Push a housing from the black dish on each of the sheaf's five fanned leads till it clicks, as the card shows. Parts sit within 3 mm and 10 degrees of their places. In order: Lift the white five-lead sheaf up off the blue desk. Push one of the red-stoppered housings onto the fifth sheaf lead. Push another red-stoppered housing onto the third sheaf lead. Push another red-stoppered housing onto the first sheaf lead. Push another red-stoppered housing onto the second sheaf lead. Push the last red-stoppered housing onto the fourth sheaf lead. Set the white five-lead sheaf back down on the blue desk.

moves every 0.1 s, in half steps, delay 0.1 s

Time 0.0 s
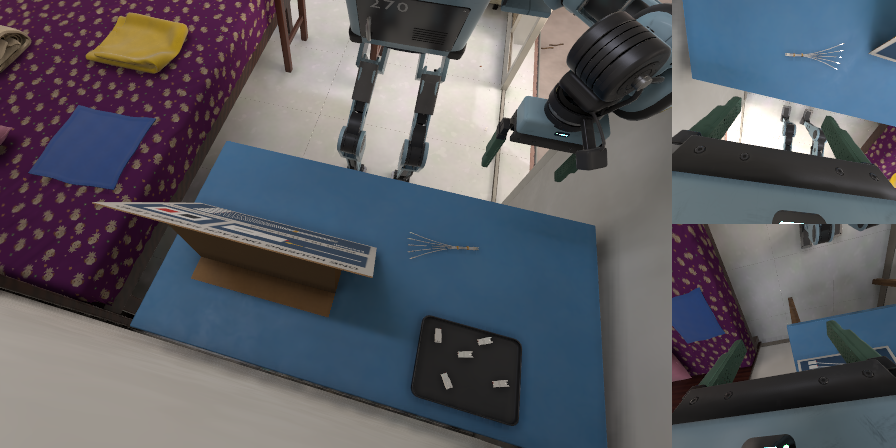C564 R447596422500600499597500475110e417559491 L585621333500600501403500525110e647596367

hold
B503498500
B511493501
B522486503
B532479504
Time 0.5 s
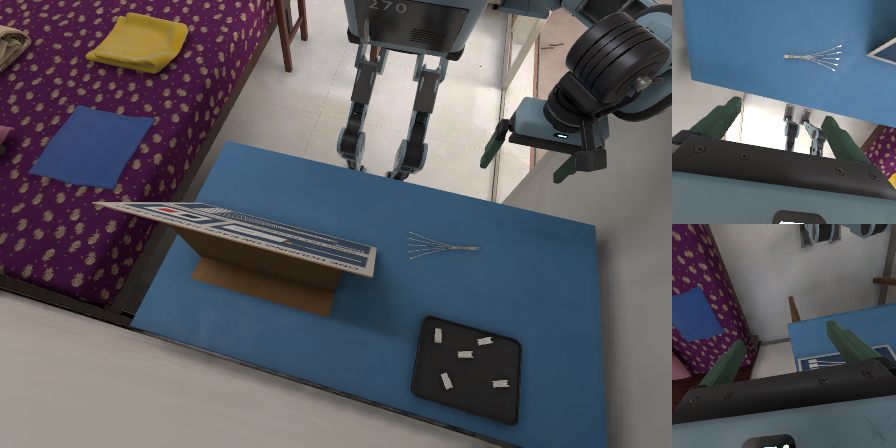C564 R445596420499600499597500475110e416559489 L583621331499600500403499524110e645596365

B540474505
B546470506
B550468506
B550468506
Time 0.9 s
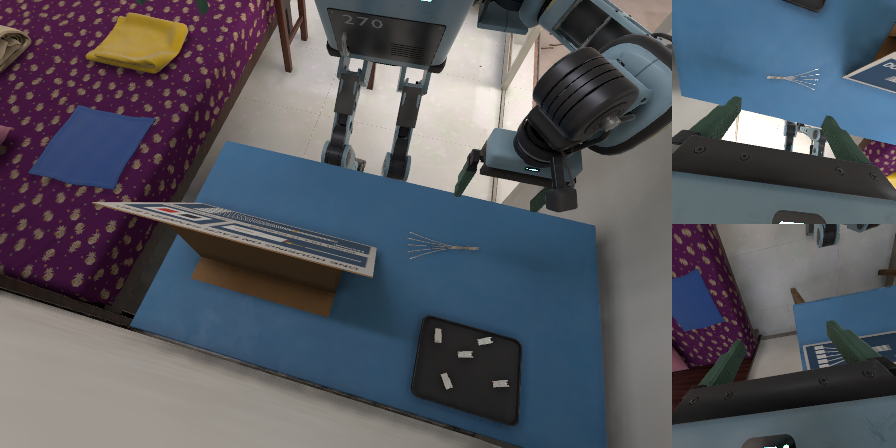C564 R432596405500600499597500477110e401559473 L571621319500600500403500523110e632596353

B549469506
B545471505
B539474505
B531480504
